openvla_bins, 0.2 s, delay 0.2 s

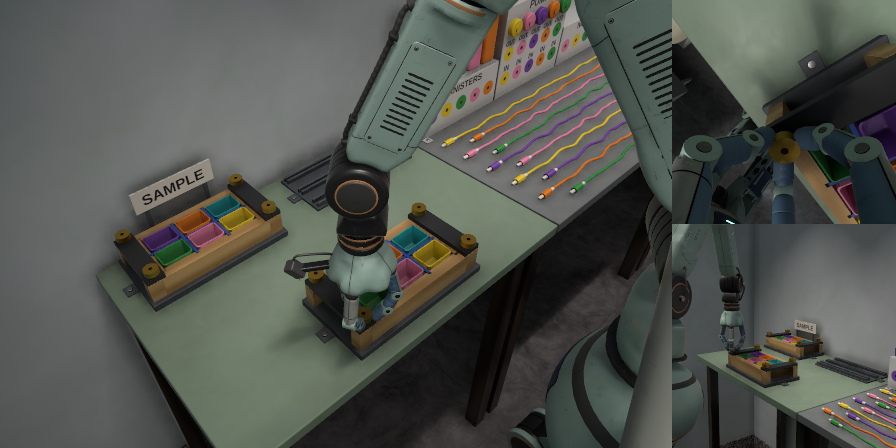R 40 132 799, 5 74 67, 37 -64 68, 18, tips 0 -16 145, 15 10 145, -15 8 145. Base. Camera 1496, -5 -74 -67

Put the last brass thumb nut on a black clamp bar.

128 128 128 132 189 183 20 128 123 132 134 131 135 123 131 135 128 128 128
